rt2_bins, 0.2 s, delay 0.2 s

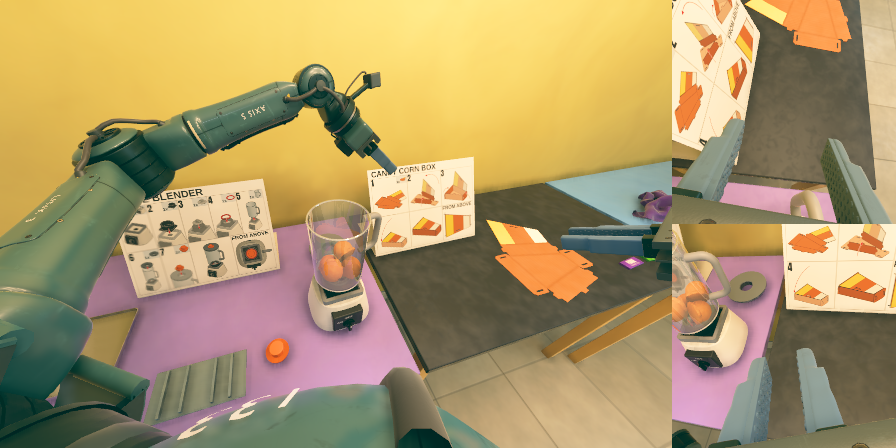R 436 -261 378, 53 61 -59, 76 -65 1, 21. L 593 40 395, 32 -65 -69, -90 -44 0, 58. Base. Head 15 40. Camera 112 22 607, 74 20 -64, 26 -97 0

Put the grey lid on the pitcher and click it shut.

0 128 128 128 128 128 128 207 134 138 111 132 130 134 130 128 128 128 128 128
